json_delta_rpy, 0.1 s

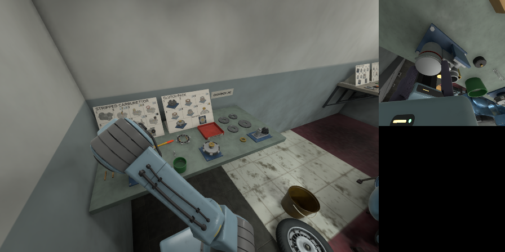R 530 264 898, 1 0 -100, 77 -63 0, 50. Camera 21 151 1468, 74 -31 -60, -38 -92 0

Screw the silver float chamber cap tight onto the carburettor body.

{"arm": {"position": {"x": -5.3, "y": -2.2, "z": -0.1}, "rotation": {"roll": -0.1, "pitch": 0.0, "yaw": -12.2}, "grip": 0.57}}
